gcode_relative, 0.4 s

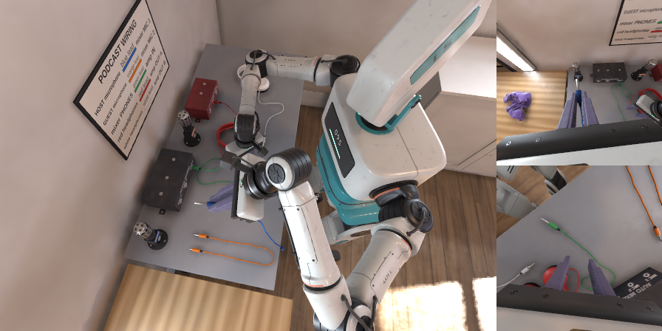R 408 -111 917, 6 2 -100, 88 46 6, 45. L 502 146 1236, 57 -11 -81, -20 -98 0, 13. Base. Camera 445 365 1854, -5 -45 -89, -99 15 -1

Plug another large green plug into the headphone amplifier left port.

T1 G91 G1 X-45.2 Y14.4 Z-12.3 A3.8 B8.9 C34.7 S45.5
T2 G91 G1 X0.0 Y0.0 Z0.0 A0.0 B0.0 C0.0 S0.0
